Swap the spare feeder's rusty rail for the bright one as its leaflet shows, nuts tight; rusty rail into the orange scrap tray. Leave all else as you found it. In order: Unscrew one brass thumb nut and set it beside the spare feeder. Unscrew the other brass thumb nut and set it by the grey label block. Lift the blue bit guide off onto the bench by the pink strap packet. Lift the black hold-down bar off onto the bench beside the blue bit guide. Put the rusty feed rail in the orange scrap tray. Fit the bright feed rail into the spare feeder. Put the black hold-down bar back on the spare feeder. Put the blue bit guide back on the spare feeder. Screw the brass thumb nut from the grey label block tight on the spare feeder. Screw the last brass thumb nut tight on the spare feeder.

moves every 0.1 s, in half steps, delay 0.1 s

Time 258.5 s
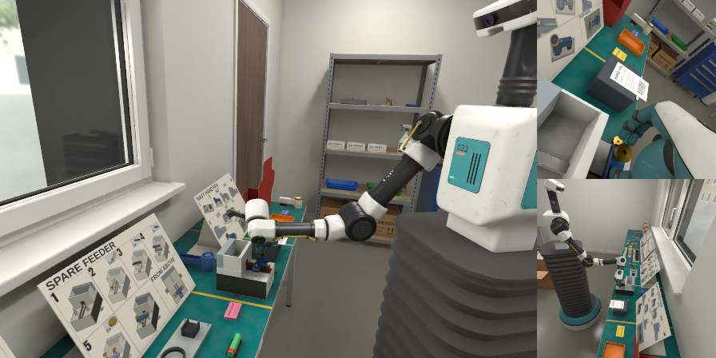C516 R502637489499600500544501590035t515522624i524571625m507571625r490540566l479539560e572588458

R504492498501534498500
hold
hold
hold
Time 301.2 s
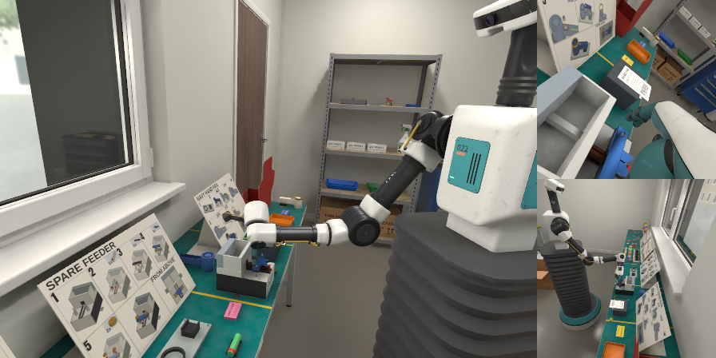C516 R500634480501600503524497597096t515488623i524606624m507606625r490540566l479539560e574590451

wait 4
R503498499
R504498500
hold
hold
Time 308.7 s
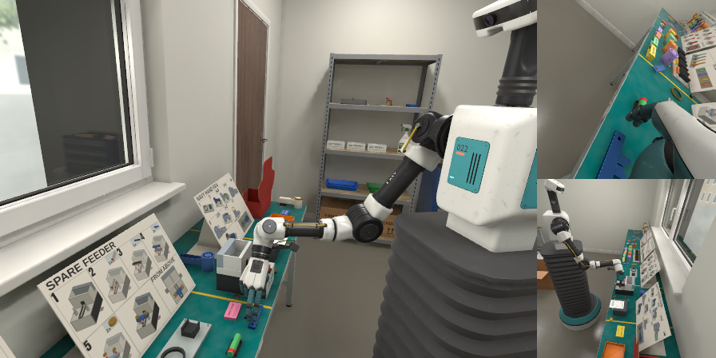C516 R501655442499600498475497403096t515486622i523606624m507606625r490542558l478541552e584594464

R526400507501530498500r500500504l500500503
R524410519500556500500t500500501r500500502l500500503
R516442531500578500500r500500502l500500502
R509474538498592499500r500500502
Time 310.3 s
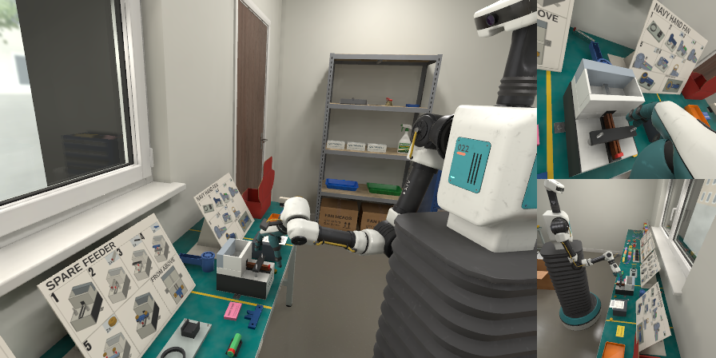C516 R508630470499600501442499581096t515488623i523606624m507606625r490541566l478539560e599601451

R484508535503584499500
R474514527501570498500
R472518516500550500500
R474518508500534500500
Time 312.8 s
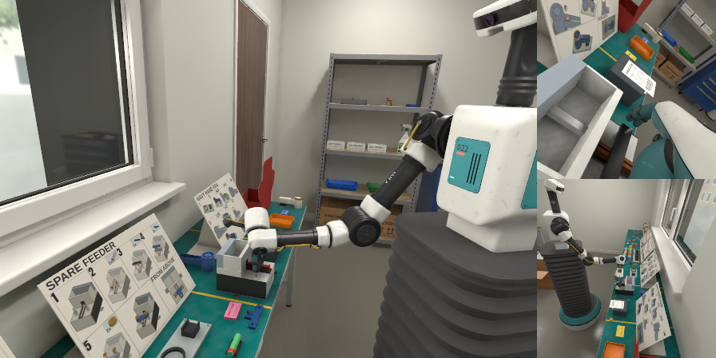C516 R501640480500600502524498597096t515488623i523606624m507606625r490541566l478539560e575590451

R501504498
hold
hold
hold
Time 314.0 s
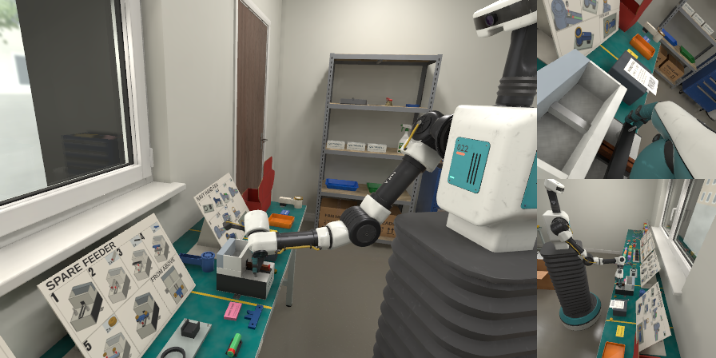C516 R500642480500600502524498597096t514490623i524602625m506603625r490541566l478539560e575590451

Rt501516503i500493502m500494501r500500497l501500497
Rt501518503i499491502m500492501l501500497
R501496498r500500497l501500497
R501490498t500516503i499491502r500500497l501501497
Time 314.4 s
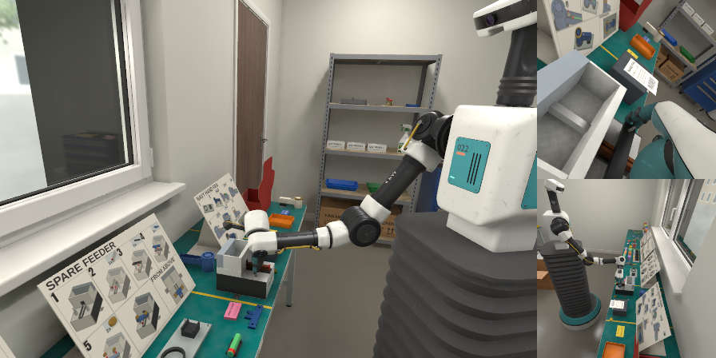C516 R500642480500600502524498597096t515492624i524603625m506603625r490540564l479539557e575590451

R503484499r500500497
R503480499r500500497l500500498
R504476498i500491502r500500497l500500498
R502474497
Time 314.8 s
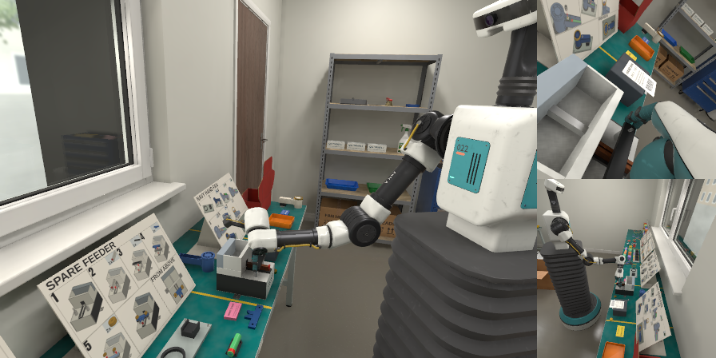C516 R500640480500600502524498597096t515492624i523602625m506603625r490540560l479540554e575590451

R501474498
R501472498r500501498l500501499
R503474495501492498500
R505476489501482498500
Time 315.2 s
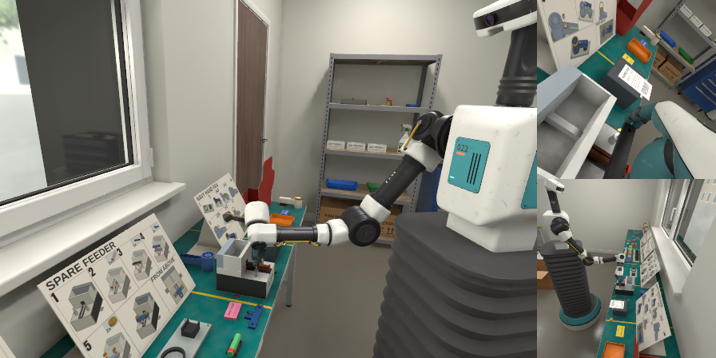C516 R500634480500600502523498597096t515492624i524602625m506603625r490541557l479541552e575590451

R508484472500462500500t501516503r499501499l500501499
R510492457500438500500
R512498446500420500500
R513498440500408500500r500502499
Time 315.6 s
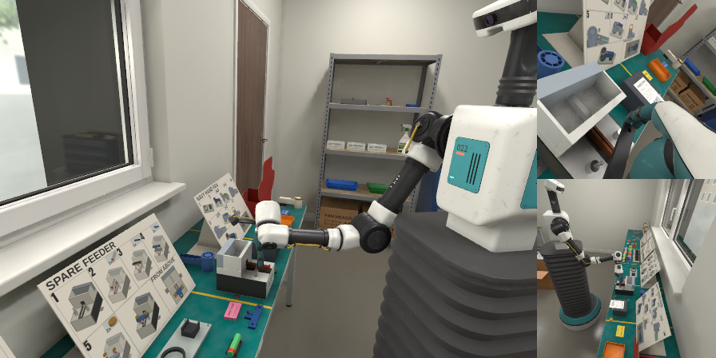C516 R502632474501600502488498599096t515492624i524602625m506603626r490542556l478542551e582594448

R512498437499406502500
R512498437499406502500
R511498439500406500500
R510498438500404500500
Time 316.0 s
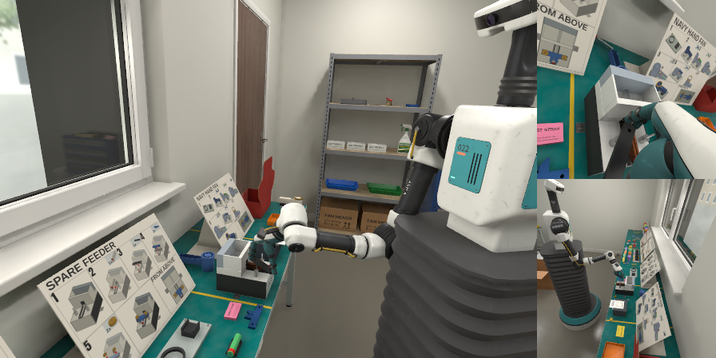C516 R504632461499600502428498569096t515492624i524602625m506603626r490543556l478542551e599600445

R510498438499404502500
R511498439499404502500
R509504442498404499500
R504512447498404499500
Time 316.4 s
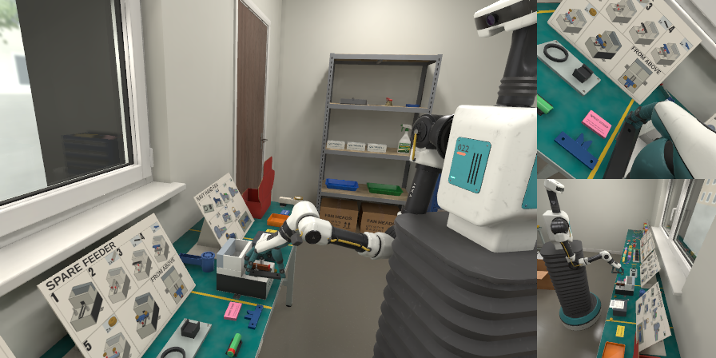C516 R506632448498600501400498506096t515492624i524602625m506603626r490543556l478542551e608602447

R496530460498404499500
R490548475498404499500
R483564490497408498500
R481572500497414498500
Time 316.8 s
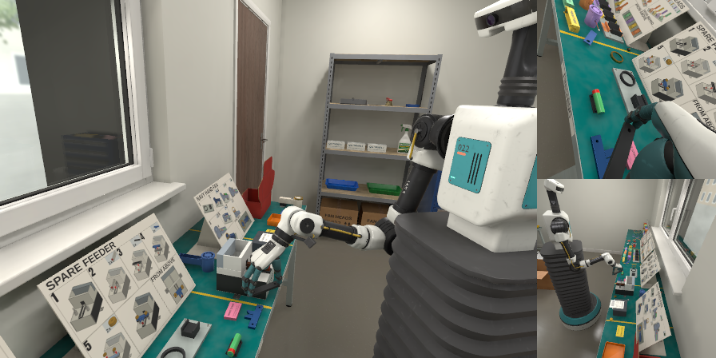C516 R505640441498600500421499439096t515492624i524602625m506603626r490543556l478542551e604601458

R481568505498424499500
R484560504498432499500
R487546502498448499500
R492538502498462499500
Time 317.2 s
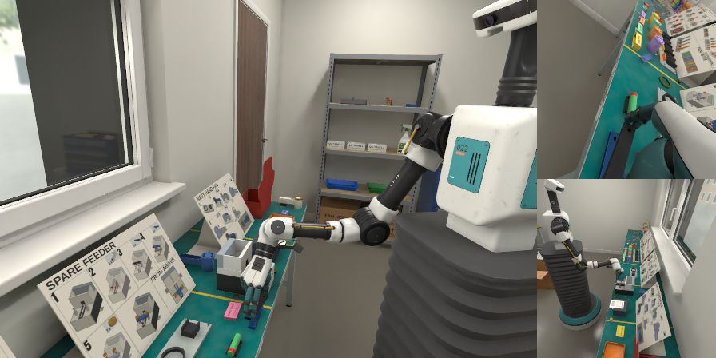C516 R501655441499600499463498407096t515492624i524602625m506603626r490543556l478542551e588596464

R496528502500478500500
R500520500
R501514498
R503510499
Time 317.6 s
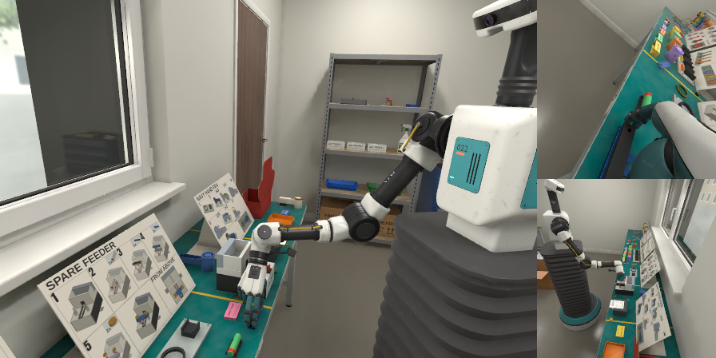C516 R500661442500600498476498403096t515492624i524602625m506603626r490543556l478542551e579592462

R501506498499500502500
R501504498
hold
R503500499
hold
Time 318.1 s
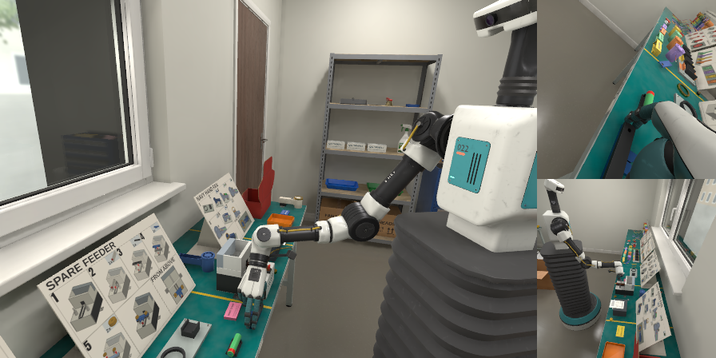C516 R500663442499600498476498403096t515492624i524602625m506603626r490543556l478542551e578592462

hold
Rt500510502i499495501m500496500
Rt500502500i500499500m500499500
R503500499500502500500t500498500i500502500m500502500
Rt500497499i500503499m500503500
R503498499500502500500m500502500
R501494498
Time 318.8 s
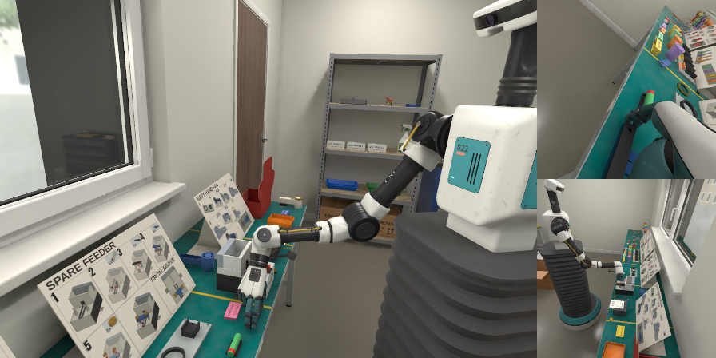C516 R500663442499600498475498403096t515490623i524605624m506605625r490543556l478542551e579592462

R501488498t500499500i500501500r500498504l500499503
R503480499
R503476499500498500500r500498507l501498506
R503478499r500500504
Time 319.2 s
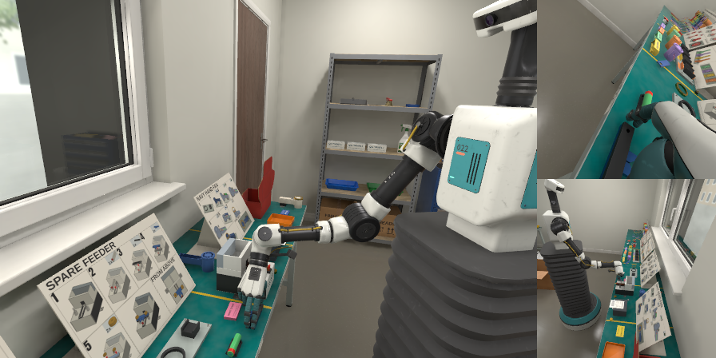C516 R500661442499600498475498403096t515488623i524607624m506606625r490542559l478541553e579592462

R501484498500498500500i500499500m500501500r500500503l500500503
Rr500500502l500500502
Rr500500502
Rr500500502
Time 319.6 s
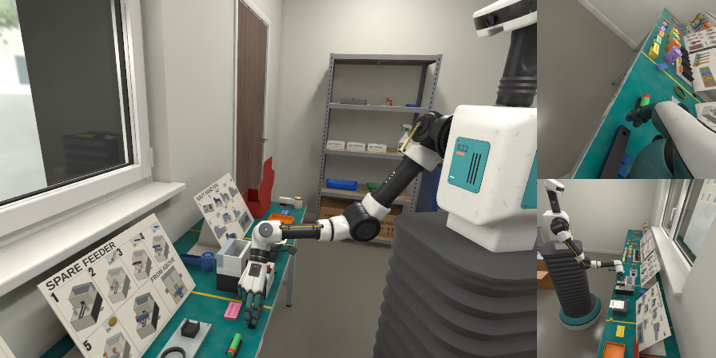C516 R500659442499600498476498403096t515488623i524605624m506606625r490541564l478540558e580592463

R504496498t500505501i500492501m500494500r500499502l500500501
R507486497500506500500t500511501i500484501m500488500
R515476495500512500500t500512501i500485501m500488500
R530462493502524501500t500513500i500487500m500488500
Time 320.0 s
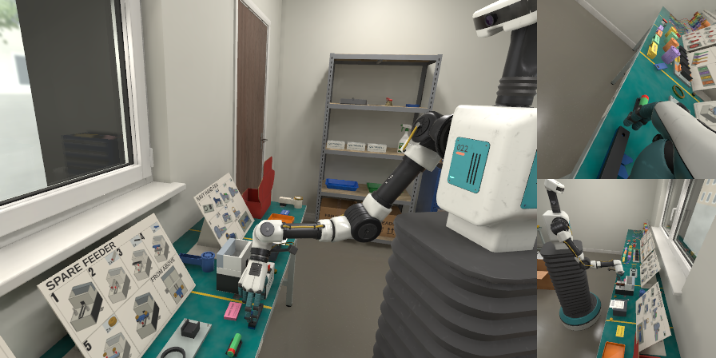C516 R500657441499600498473498404084t515496624i524593625m506597625r490540566l478539559e581593463

R545450488500538500500t500512500i500488500m500488500
R557438483500548500500t500512500i500488500m500488500
R564432483500554500500t500512500i500488500m500488500
R565432490500564500500t500511500i500488500m500488500
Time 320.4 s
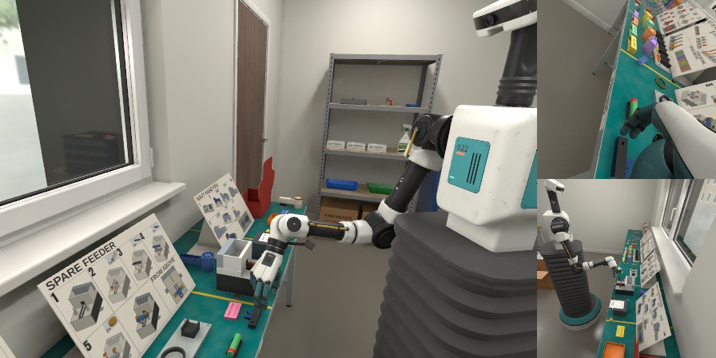C516 R510646439499600499447498415054t515511624i524577625m506582625r490540566l478539559e598599465

R562436502500574500500t500510500i500488500m500488500
R548452522500580500500t500509500i500495500m500488500
R532470543500584500500t500510500i500496500m500495500
R520486559500586500500t500503500m500495500
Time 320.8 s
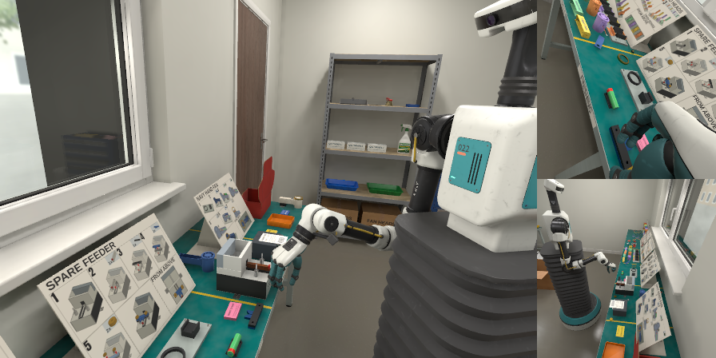C516 R522635442498600499410497456027t515524625i524565625m506567626r490540566l478539559e619603459

R514494569502586501500t500504500
R509498573502586501500t500503499i500498499m500498499
R510500572502586501500t500508498i500496499m500496498r500500498l501500499
R507500570503586499500t500502500i500499500m500498500r500500499l501500500
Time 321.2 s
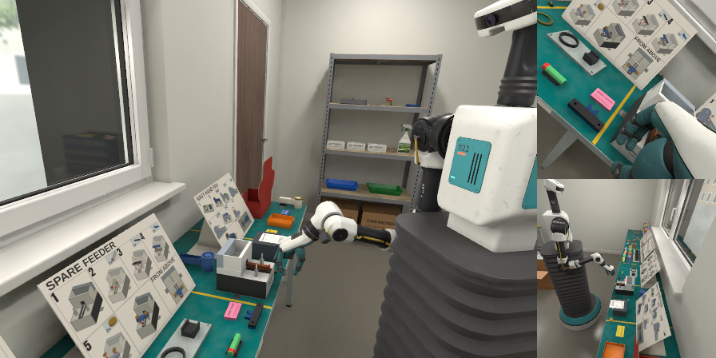C516 R525634457497600500401497517019t515530624i524563625m506563625r490540566l478539559e628602456

R503500568503588499500t500505499i500498500m500497500r500500499l500500499
R491500560503586499500t501509498i499496499m500496499r500500497l500500497
R479502550503586499500t500498501i500502501m500502501r500500501l500500501
R461504537503586499500i500504501m500504501
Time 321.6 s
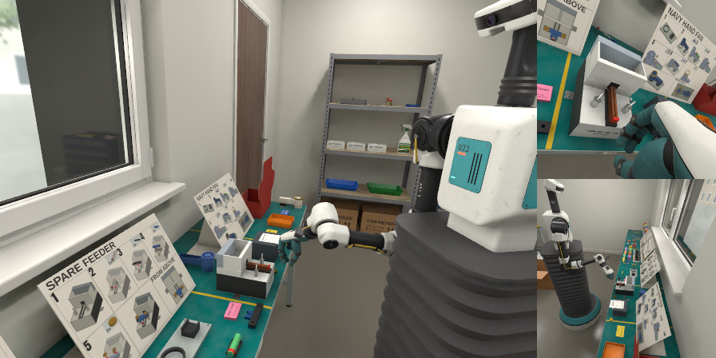C516 R525634471497600502431497572007t516538622i523559624m506559624r490540564l479539557e624603455

R448504527503586499500l500500502
R441502520503582499500m500501500
R441502516501574498500
R449502511501564498500
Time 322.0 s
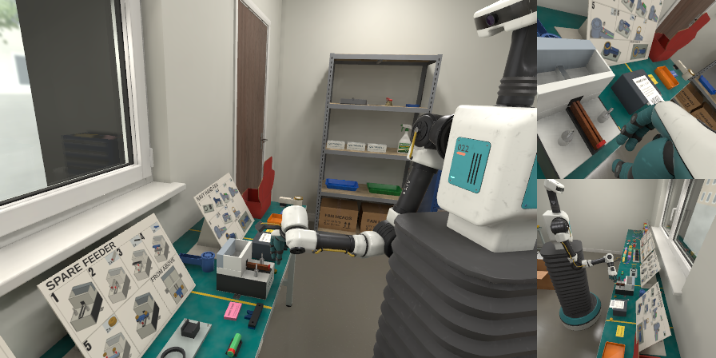C516 R514635477499600503485497599018t515531625i523564626m506563625r490540566l479539559e602601452

R460500508500552500500
R473500507502538501500
R481502505502528501500
R491506499500514500500
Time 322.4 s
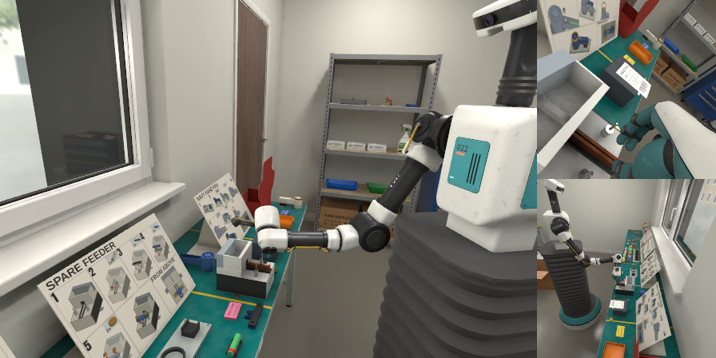C516 R506637479501600504520496598018t515531625i523564626m506563625r490540566l479539559e582594450

R498508499
R501506498500500500500
hold
hold
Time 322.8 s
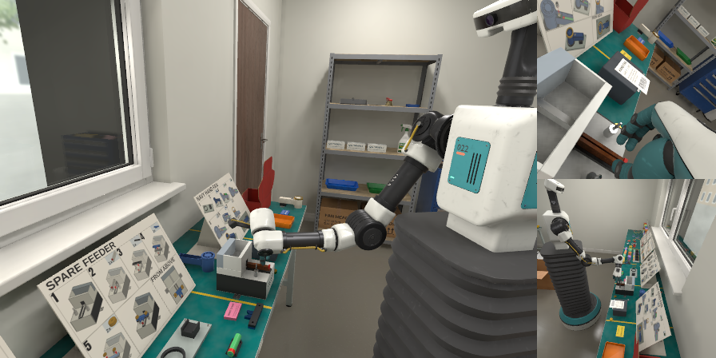C516 R505639479501600504524496597018t515531625i523564626m506563625r490540566l479539559e579593450

hold
R503506499
R503516499
R504518498
R504514498
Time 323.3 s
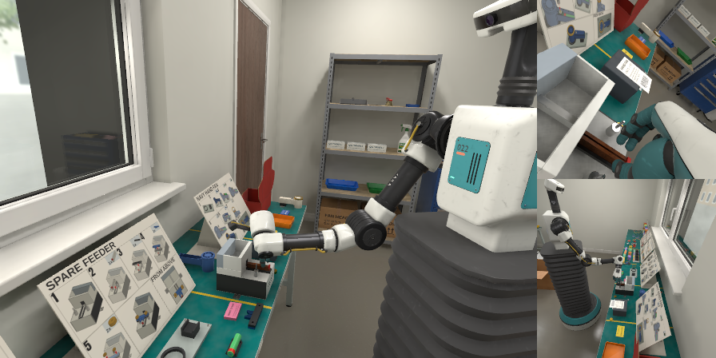C516 R505641479501600504524496597018t515531625i523564626m506563625r490540566l479539559e579593450

R503512499
R503510499
R501506498
R501504498
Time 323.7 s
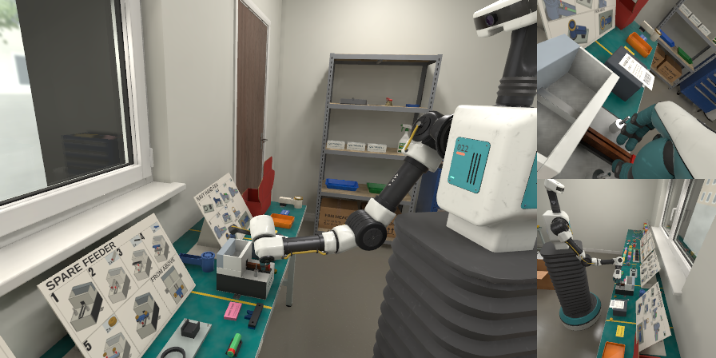C516 R505644479501600504524496597018t515531625i523564626m506563625r490540566l479539559e579593450

hold
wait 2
Rt500506500i500494500m500495500
hold
Rt500505500i500494500m500495500
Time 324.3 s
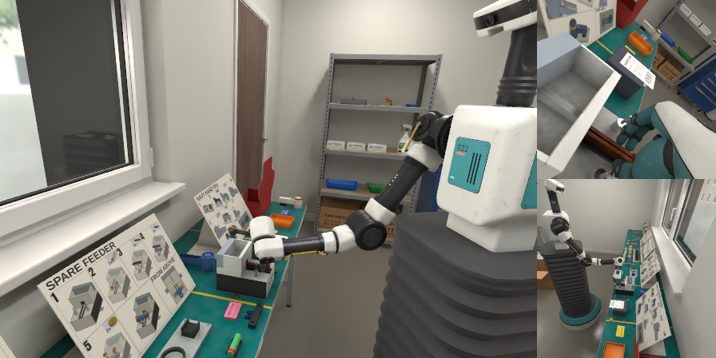C516 R505645479501600504524496597018t515531625i523563626m506563625r490540566l479539559e579593450

Rt500506498i500497499m500498499
Rt501516494i499493497m499494497r500500497l500500498
Rt502523490i498490495m499490495l501500497
R501492498r500500497
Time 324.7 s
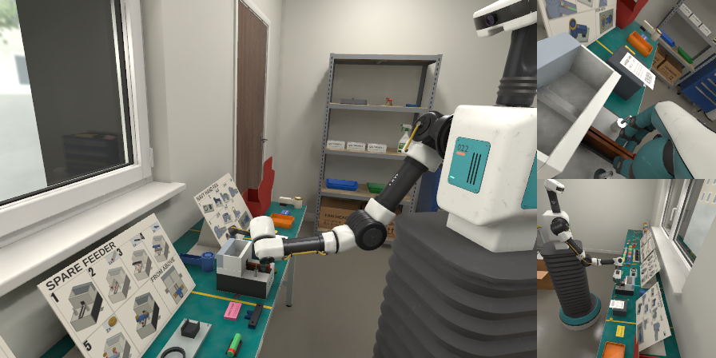C516 R505645479501600504524496597008t515536624i524558626m506559625r490540565l478539559e579593450

R503488499t503524489i498488495m500489494r500500497l501501498
R503480499t503524489i498487495m499488494r500500497l501500498
R503476499m499488494r500500497l500500498
R504470498r500500497l500500498
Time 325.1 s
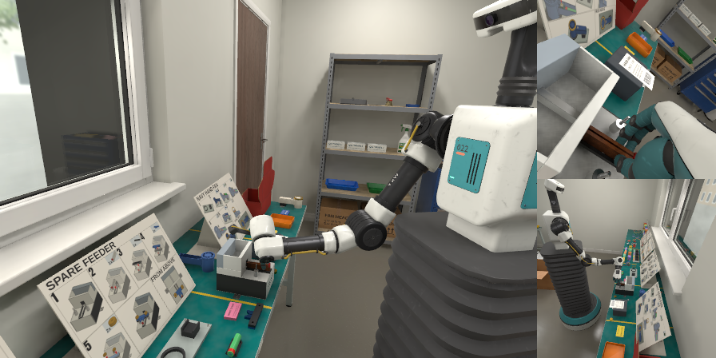C516 R505643479501600504524496597007t515537624i524559625m506559625r490540561l479540556e579593450

R508462495l500500498
R520454505500500504500r500501498l500501498
R537450520501500510500
R553454544503498514500
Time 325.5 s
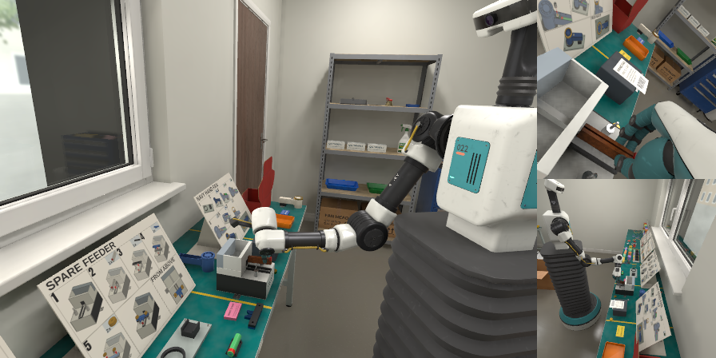C516 R507636479500600503524497597006t515537624i524559625m506559625r490540558l479540553e581594451

R564464567503496518500r499501499l500501499
R570478578504494516500
R572490579503496511500
R570498578502500504500i497486495r500501499l500500499
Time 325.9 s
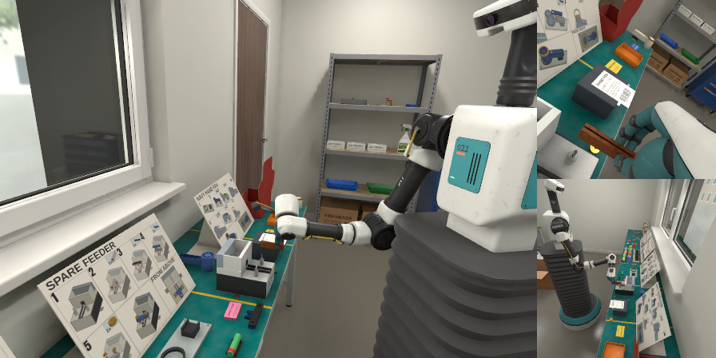C516 R519630493488599505521497598006t515537623i524559625m506559625r490541557l478542552e598599465

R570500578501504498500
R569500575501504494500
R568500569501502494500
R560498560503502495500
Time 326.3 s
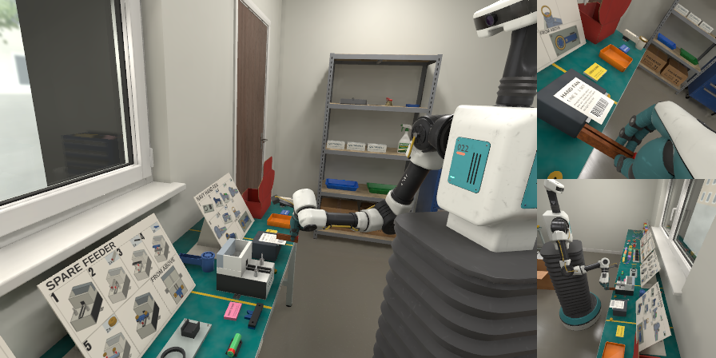C516 R534630510488599506523497597006t515537624i524558625m506558625r490542556l478542551e614595487

R547498550
R533498534504502498500
R523498523502502497500
R513498513
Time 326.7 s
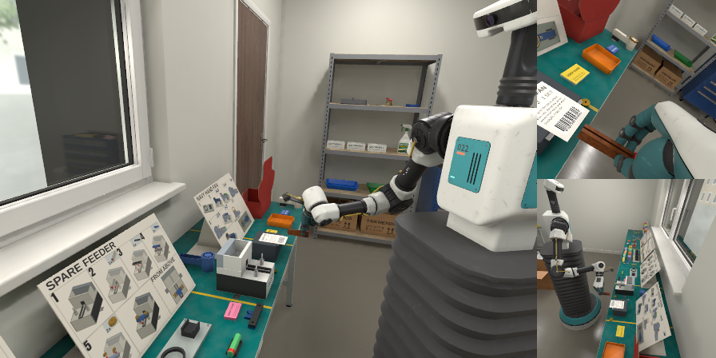C516 R545631521490599508524494597006t515537624i524558625m506558625r490542556l478542551e623584504

hold
hold
R499496497
hold
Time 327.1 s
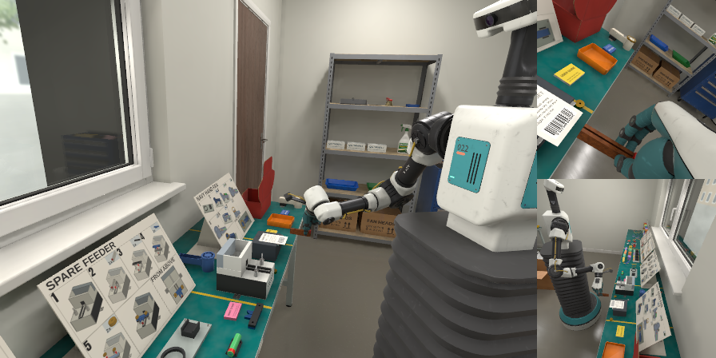C516 R547631523491599508524494597006t515537624i524558625m506558625r490542556l478542551e624581508

hold
hold
R497498498
hold
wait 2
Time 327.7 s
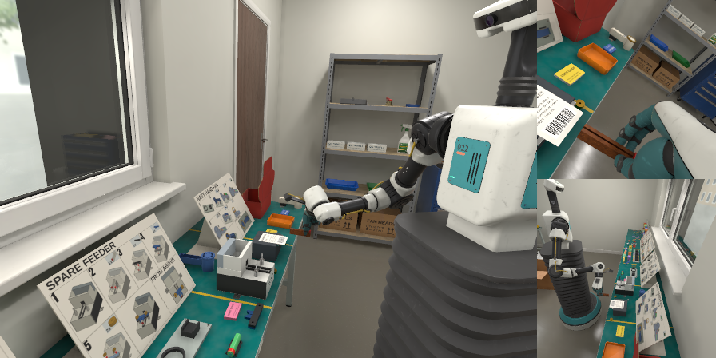C516 R546631523492599508524494597006t515537624i524558625m506558625r490542556l478542551e624581507

B500499501
B499495501
B498490502
B497485504
Rt503524490i497486494r500501499 B496480505
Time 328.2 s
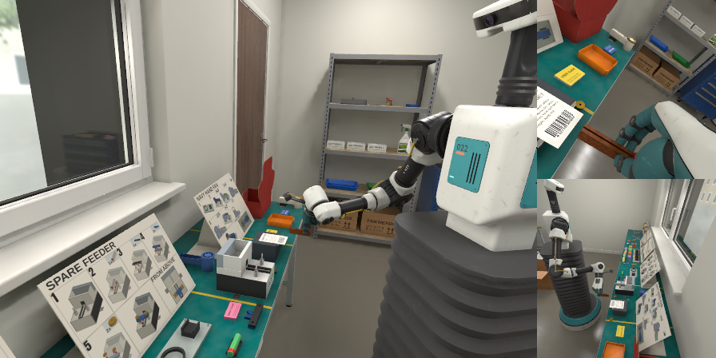C516 R546631524491599509524494597006t515537624i524558625m506558625r490542556l478542551e624581509

B495475506
B495470507
B494467508
B494464509
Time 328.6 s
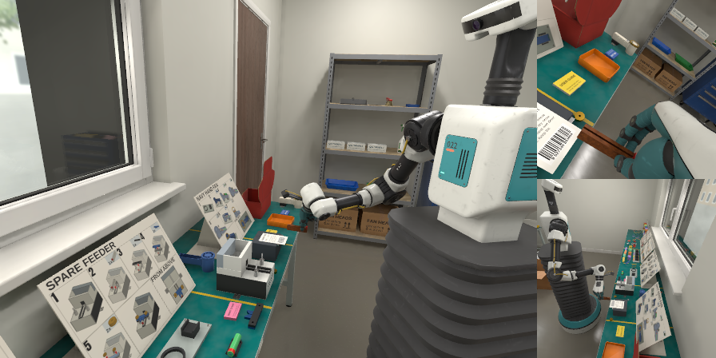C516 R544631534491599508522494597007t515537624i523558625m506558624r490543556l478542551e622581520

B493461510
B492458511
B492457511
B492457511
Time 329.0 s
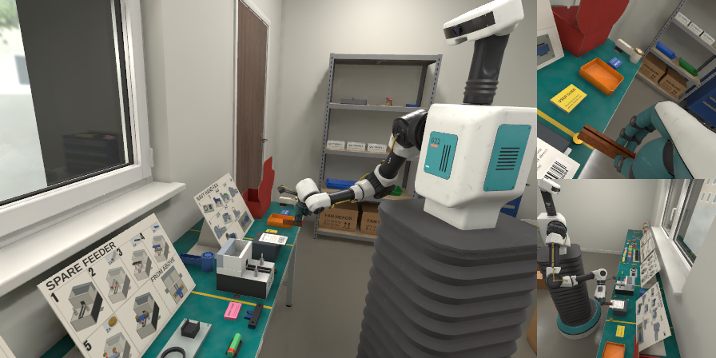C516 R540631548491599508519494598007t515537624i523558625m506558624r490543556l478542551e618581537

B492456511
B492456511
B493458510
B493460510
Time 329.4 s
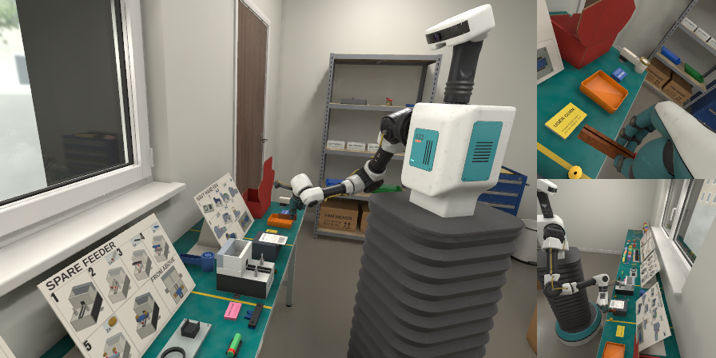C516 R536631563491599508516494599007t515537624i523558625m506558624r490543556l478542551e614581555

B493462509
R500496496502500501500 B493464509
B494469508
R500496496 B495473507
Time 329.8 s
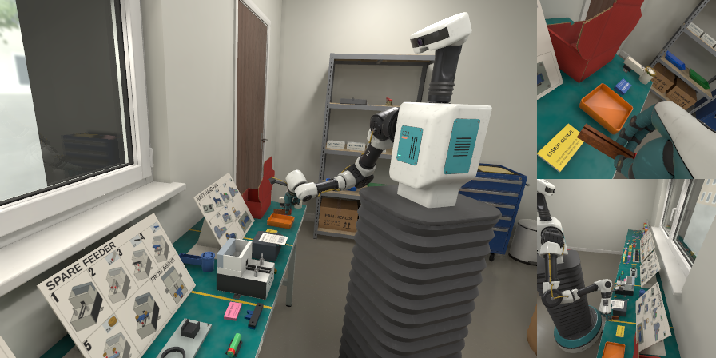C516 R530631579490599508513494599007t515537624i523558625m506558624r490543556l478542551e609581572

B496477505
B497482504
R498496496 B498487504
B499492502
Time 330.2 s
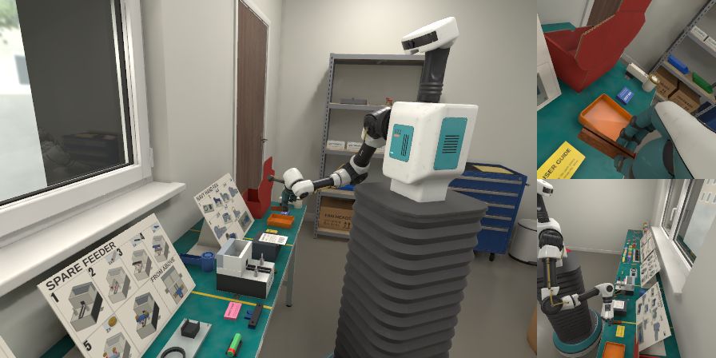C516 R527631588490599508511494599007t515537624i523558625m506558624r490543556l478542551e607582581

hold
hold
R499496497
R500500507
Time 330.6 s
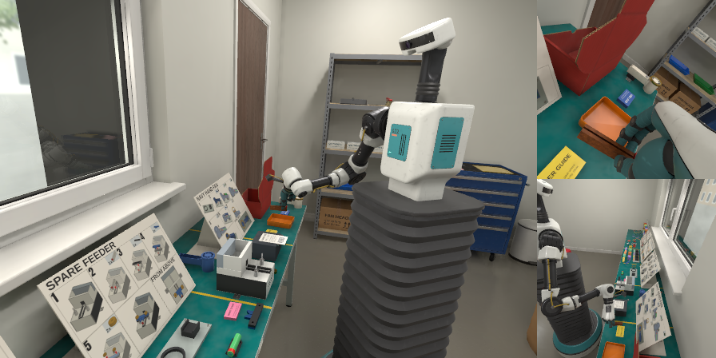C516 R526631589490599508511493599007t515537624i523558625m506558624r490543556l478542551e606582583

R502506520500502500500
R506518536500506500500
R508528552498508499500
R512534566497508493500
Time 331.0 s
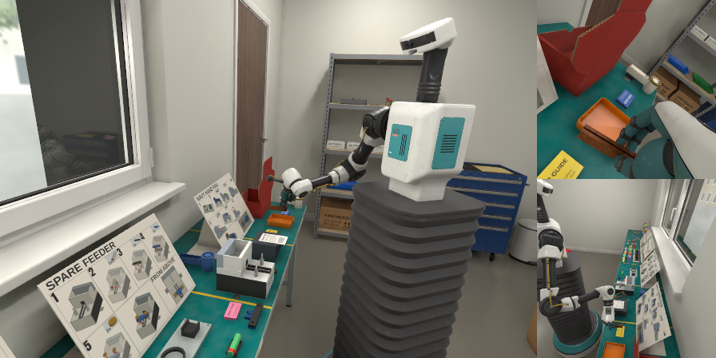C516 R527633593490599508513494599007t515537624i523558625m506558624r490543556l478542551e606578587

R512538573496510491500
R511538570495510492500
R510534565497510493500
R508526552498508496500
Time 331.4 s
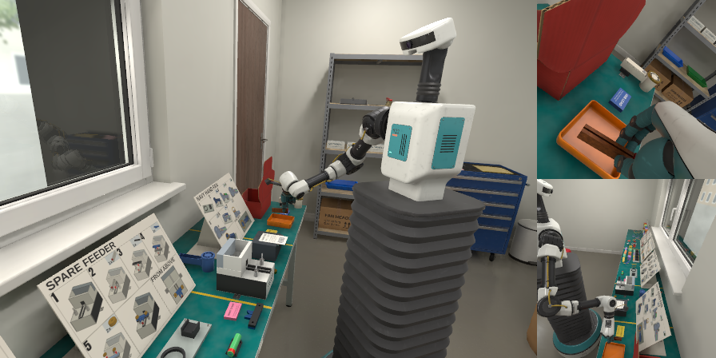C516 R530642608496600505519496598007t515537624i523558625m506558624r490543556l478542551e604571593

R507520539
R506514525500502500500
R503510514
R501502505502502501500
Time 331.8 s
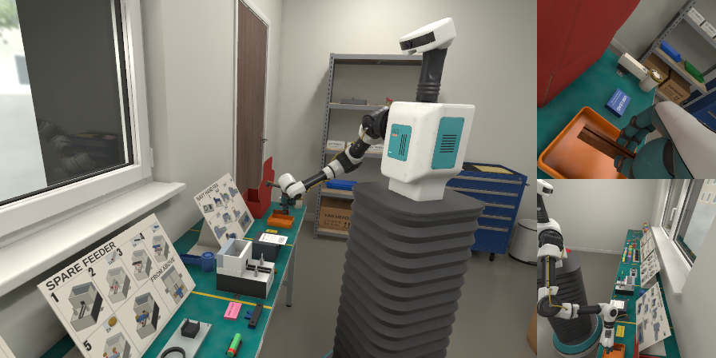C516 R531648618498600504523497597007t515537624i523558625m506558624r490543556l478542551e602571593

hold
hold
R499496497
R499500497
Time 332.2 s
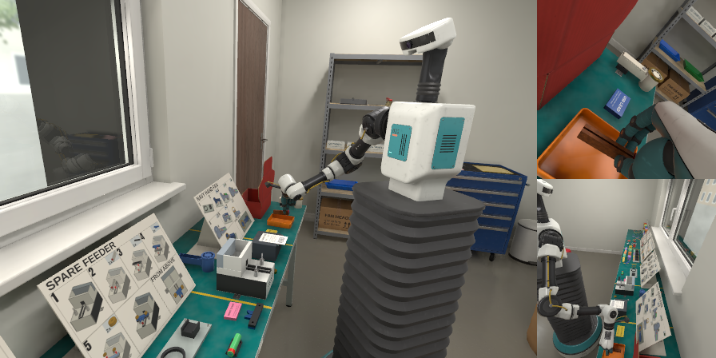C516 R531649619498600504524496597007t515537624i523558625m506558624r490543556l478542551e602571593

R500512496
R502526497502500501500
R502536497503500502500
R502536497505500503500
